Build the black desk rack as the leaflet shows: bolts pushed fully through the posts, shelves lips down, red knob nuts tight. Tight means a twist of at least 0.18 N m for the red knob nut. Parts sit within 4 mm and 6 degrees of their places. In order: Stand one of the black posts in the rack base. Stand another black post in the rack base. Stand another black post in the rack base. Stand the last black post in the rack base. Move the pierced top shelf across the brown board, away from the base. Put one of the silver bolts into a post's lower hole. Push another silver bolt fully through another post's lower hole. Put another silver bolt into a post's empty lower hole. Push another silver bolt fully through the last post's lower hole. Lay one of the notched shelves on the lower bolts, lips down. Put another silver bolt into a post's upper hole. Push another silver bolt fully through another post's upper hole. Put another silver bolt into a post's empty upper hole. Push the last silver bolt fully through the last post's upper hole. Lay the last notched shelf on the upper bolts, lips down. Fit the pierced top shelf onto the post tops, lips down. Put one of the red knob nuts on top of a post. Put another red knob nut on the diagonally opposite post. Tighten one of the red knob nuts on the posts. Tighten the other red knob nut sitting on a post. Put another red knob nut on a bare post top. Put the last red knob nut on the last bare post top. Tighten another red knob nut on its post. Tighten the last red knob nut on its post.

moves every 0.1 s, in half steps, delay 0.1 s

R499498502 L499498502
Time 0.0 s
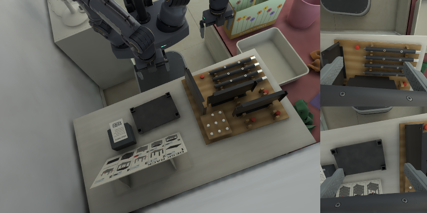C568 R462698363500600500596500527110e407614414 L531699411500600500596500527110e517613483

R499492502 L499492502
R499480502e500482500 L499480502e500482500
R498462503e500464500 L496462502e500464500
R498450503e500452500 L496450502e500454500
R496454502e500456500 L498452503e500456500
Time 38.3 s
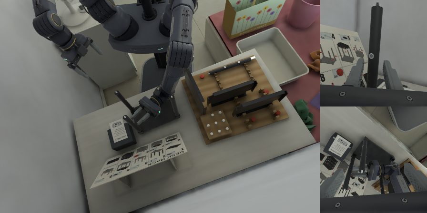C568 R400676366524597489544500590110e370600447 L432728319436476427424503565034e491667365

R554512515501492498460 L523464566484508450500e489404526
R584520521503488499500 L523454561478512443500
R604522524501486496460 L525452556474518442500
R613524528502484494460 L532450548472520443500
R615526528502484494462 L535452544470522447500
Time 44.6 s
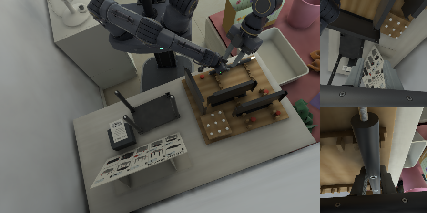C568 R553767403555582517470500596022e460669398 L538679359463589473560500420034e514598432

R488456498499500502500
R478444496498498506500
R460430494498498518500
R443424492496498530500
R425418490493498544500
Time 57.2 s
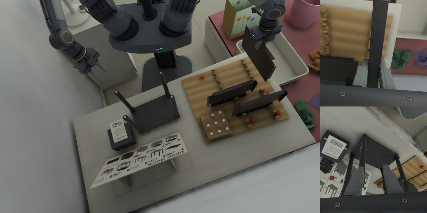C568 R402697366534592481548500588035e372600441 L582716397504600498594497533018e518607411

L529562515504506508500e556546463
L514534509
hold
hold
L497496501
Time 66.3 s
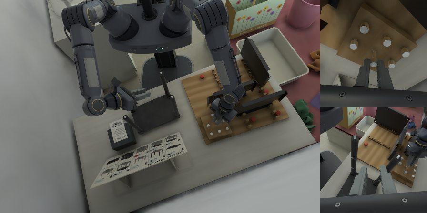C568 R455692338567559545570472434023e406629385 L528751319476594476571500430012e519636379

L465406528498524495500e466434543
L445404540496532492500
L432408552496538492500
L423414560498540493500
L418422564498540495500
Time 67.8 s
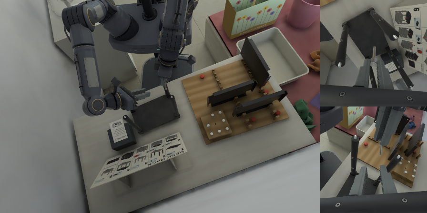C568 R455692338567559545570472434023e406630385 L469692348475595481484477404012e504599426

L462478495492514497500
hold
L499498502
hold
R501498504
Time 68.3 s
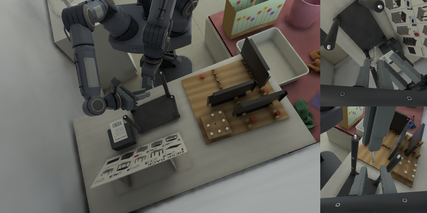C568 R455692338567559545570472434023e406630385 L460687347475594478473472408012e501598426

R509500512499500502500
R520504522
R527506531501502504500
R529506532501502504500
R523502525
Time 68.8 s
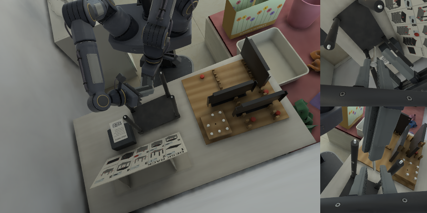C568 R459693343566561545570474433023e407627387 L460687347475594479473472408012e501598426

R515502518
hold
R502500505
hold
R501498503500500500478
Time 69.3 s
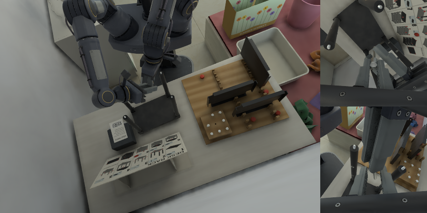C568 R462694346566561545570474433023e409625389 L460687347475594479473472408012e501598426

hold
hold
hold
hold
hold
R499500504 L499498502498500499500
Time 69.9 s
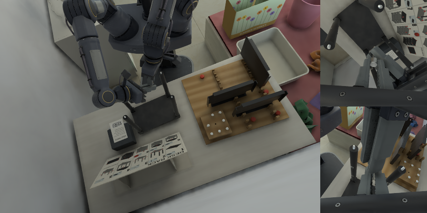C568 R462694346566561545570474433005e409625389 L460687347474594479473472408012e501598426

hold
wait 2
L501498503500500500514
hold
hold
L499498502
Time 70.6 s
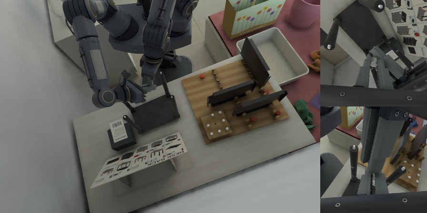C568 R462694346566561545570474433005e409625389 L460687347475594479473472408014e501598426

hold
hold
L500490506
L500476511501498503500
R497498501498498499500 L510468508502496505500
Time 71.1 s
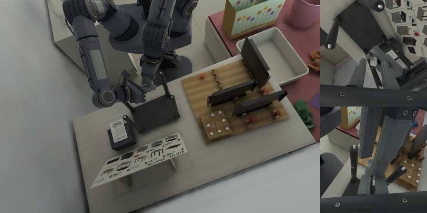C568 R462694346565561545570474433005e409625389 L460686347475594479473472408026e501598426

R494500500494494498500e507504498 L527472501508494507500
R486504497489488496500 L551492488514490509500
R476508496477478492500 L573518473515488512500
R467510492468470489500 L586544463515488512500e501516449
R457512489460462486500 L591558458513488511500e500522434
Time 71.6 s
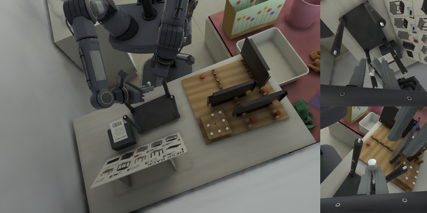C568 R459695345563563545575464445005e409626389 L472684344468594485482479404026e506599425

R454514486457456485500 L592568456513488511500e504530423
R454516486457456485500 L588574457511488510500
R454516486457454485500 L585584458511488510500
R452516485457456485500 L579586463509490512500
R452518485457454485500 L576592466509490512500
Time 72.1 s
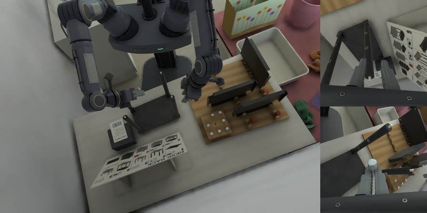C568 R447700340556572542580441495005e404626387 L495704332460591492494489401026e508608406

R454518486457454485500 L572592466509490512500
R455520484459454485500 L568596465508490513500e537586420
R455522482459454485500 L565598466506490513500
R454526481459452485500 L564602470506490513500
R453528483459452485500 L561598471504490512500
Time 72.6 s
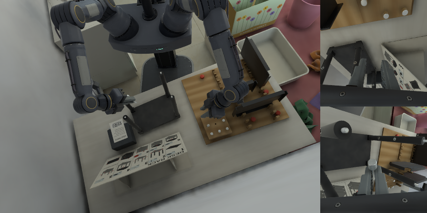C568 R435705335550579535562439549005e397627387 L513729323450587495503497400026e518628385

R455530484460452486500 L553588476502492511500
R455534482460450486500 L541574481503492510500
R454540479462448487500 L527548489502494507500
R455546478462448487500 L512520496
R460550475464450489500e483532481
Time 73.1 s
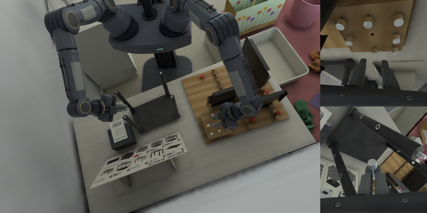C568 R424715330547584528523458588005e389630384 L525749317443582495510501400026e530651376

R461554471461448490500e487536478
R469558468463448491500 L497498501
R475560463463450491500
R482556466467456492500
R491546471472464494500
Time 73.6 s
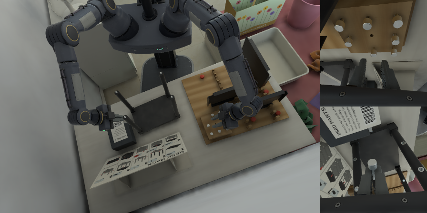C568 R416730321543588520477489597005e385640379 L525749317443582494510500400026e530652376

R497530480480476497500
hold
R498502499
hold
hold
L489512500
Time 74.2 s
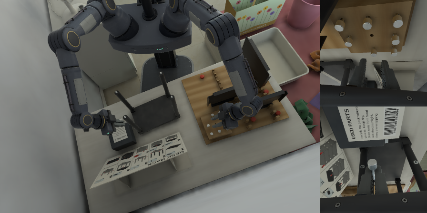C568 R415736317542589516464500593005e383645377 L525749317443582494510500400026e530652376

L481526500
L473536499e485526484
L473534499
L479528499
L487518500
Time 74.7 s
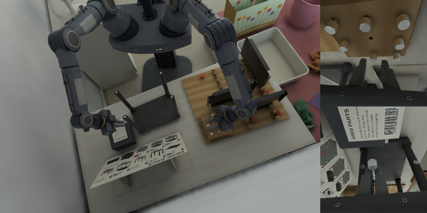C568 R415736317542589516464500593005e383645377 L520755317443582495510500400026e528655373

L493508502
hold
hold
L499498502500500500474
hold
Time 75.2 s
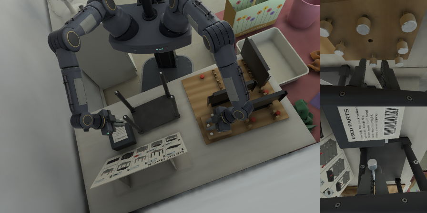C568 R415736317542589516464500593005e383645377 L518758316443582495510500400026e527657373

L499498502
hold
hold
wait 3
L499480502
L499458502
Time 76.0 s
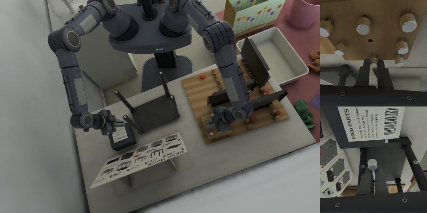C568 R415736317542589516464500593005e383645377 L518758316443582495510500400012e527657373

L497436503500496500500
L495424509503492503500
L489414517509482510500
L483412530513470517500e499434532
L474416544517458525500
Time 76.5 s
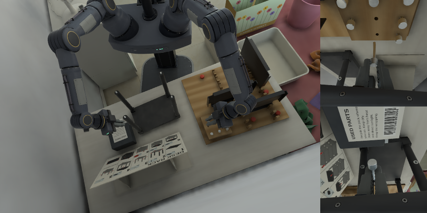C568 R415736317542589516464500593005e383645377 L517742318441581493517503401012e527645377

L470426555520452533500
L467440563522450540500
L466452566521450542500
L465464568521452542500
L466470566521452542500
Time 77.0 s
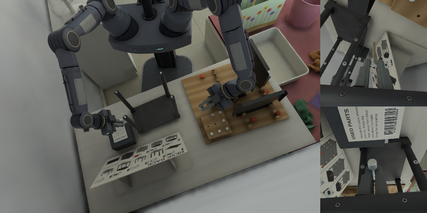C568 R415736317542589516464500593005e383645376 L510725331426563477551529419012e531628391

L469478563522452544500e522484533
L470484559522454546500e522494523
L474496550522456546500
L475504540522456546500
L477518528521458548500
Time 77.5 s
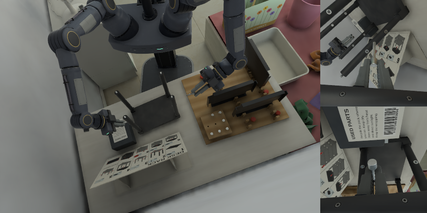C568 R415735317542589516464500593005e383645376 L502720346421539454560565453012e537624399

L481528517519460549500
L486540503520460552500
L489548494518462551500
L493556485517464553500
L497558478515466552500
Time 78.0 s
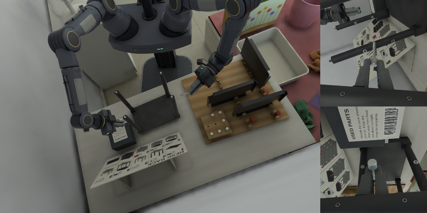C568 R415736317542589516464500593005e383645376 L498729349430516431534593486012e548642392

L498550476512470543500
L499540478511476534500
L500522489507488517500
hold
hold
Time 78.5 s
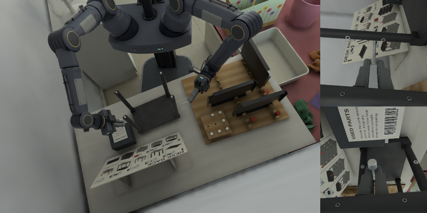C568 R415736317542589516464500593005e383645376 L497741344445502417502600501012e554665387

hold
R504512495
R508526488 L498500499
R514538484501498498500 L498508493
R516540480 L496516488
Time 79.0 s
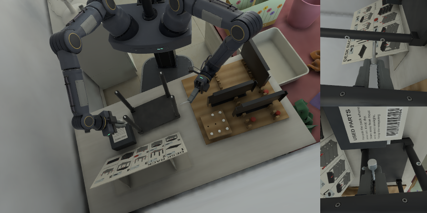C568 R416738316542589517464500593005e384648375 L497741344445502417502600501012e554665387

R515538482501500498500 L495520485501498498500
R512530485 L494518487
R509518493 L493510491
R508506501 L491504497
R509498505 L488498498
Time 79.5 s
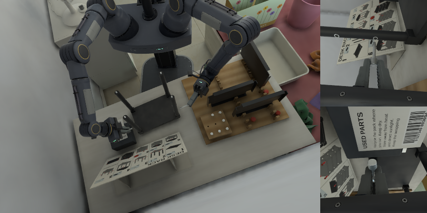C568 R419747311543589517463500593005e387659371 L496745340445503416503600501012e553669385

R511496506 L488498498
R509498505 L490498499
R506498506 L494498500
R502496505 L496496501
R501494504 L497494501
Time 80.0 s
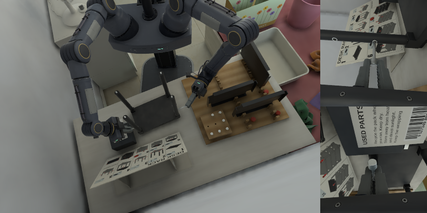C568 R422747312543589517463500593005e388658371 L494745339445503416503600501012e552670384

R498496506 L499496497
R497500508
R498504506 L500502500
R500504500 L499504502
R501502496 L498504506
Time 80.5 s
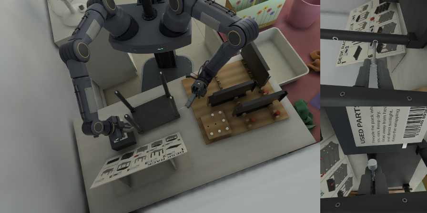C568 R422747313543589517463500593005e388657372 L494745339445503416503600501012e551670384

R501500496 L497500508
R503496499 L497496508
R502494501 L496494505
R499492502 L497492501
R498492506 L499494497
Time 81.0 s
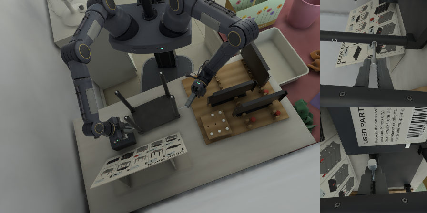C568 R423747312543589517463500593005e388658371 L494745340445503416503600501012e552670384

R502496507 L495498496
R506502508 L491500497
R512502508 L486500497
R516500510 L482500496
R519500511 L479500494
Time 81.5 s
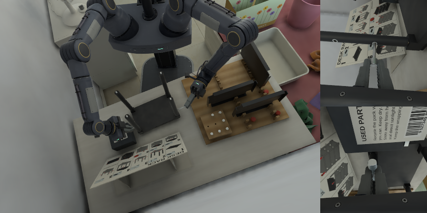C568 R423747313543589517463500593005e389657371 L493745338446503416503600501012e551670384

R519500511 L479498494
R517500511 L482498496
hold
hold
hold
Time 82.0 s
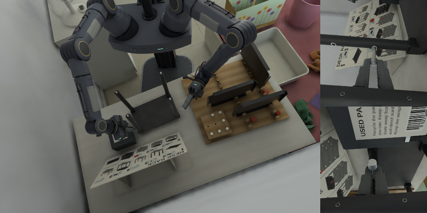C568 R425747314542589516464500593005e389655372 L490745337446503416503600501012e550671383

R507500505 L497498503
R503500503 L501498504
R497500501 L501498504
R496500501501500498519 L501498503
R496500501
hold
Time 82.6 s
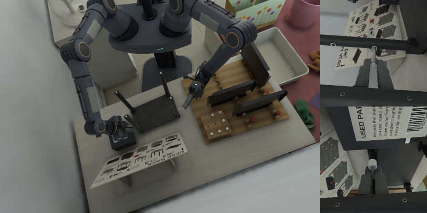C568 R425747313543588517463500593005e389657371 L491745338445503416503600501012e550670383

hold
hold
hold
R495498502
R482500496
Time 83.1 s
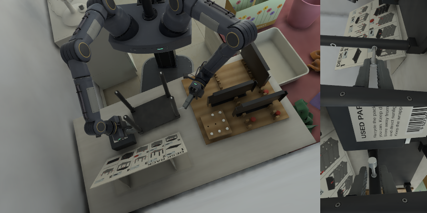C568 R425747313543588517463500593024e389657371 L491745338445503416503600501012e550670383

R467500490499500502500
R460500488
R464498489499500502500
R475500493
hold
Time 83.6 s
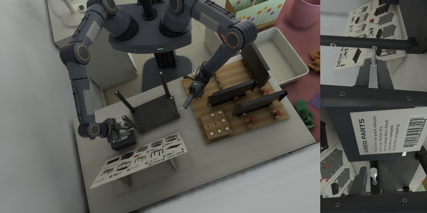C568 R417747310542589517463500593024e386660371 L491745338445503416503600501012e550670383

hold
hold
hold
hold
R501496503
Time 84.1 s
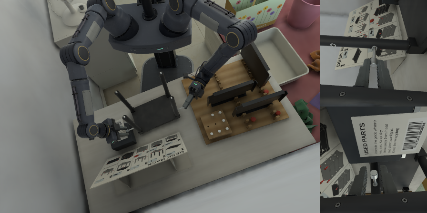C568 R416747310542589517463500593024e386660371 L491745338445503416503600501012e550670383

hold
hold
hold
hold
R499498502498500499476
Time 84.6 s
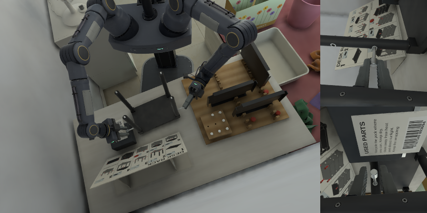C568 R417747310542589517463500593024e386660371 L491745338445503416503600501012e550670383

hold
hold
R499500504
hold
hold
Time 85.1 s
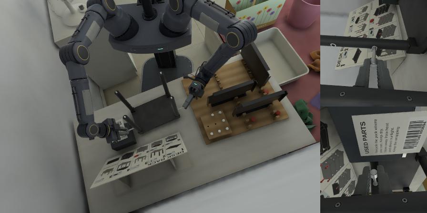C568 R417747310542589516463500593013e386660371 L491745338445503416503600501012e550670383

hold
R504498506 L494498500
R512498508 L488498498
R519498511 L480498495
R529498513 L473498492
R539500516 L465498490
